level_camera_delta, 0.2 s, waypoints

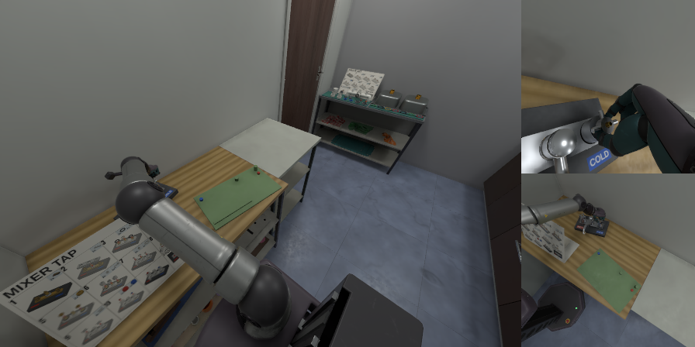R -545 653 628, 0 100 4, -39 -3 92, 10, tips 15 30 124, 15 64 125, 7 45 63, -10 43 56, -22 42 51. Base. Camera 756, 0 68 73, 100 0 0

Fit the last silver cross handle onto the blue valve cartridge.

R500500500500500500490t502519494i503480493m500500500r500500500l501500500 B500500500
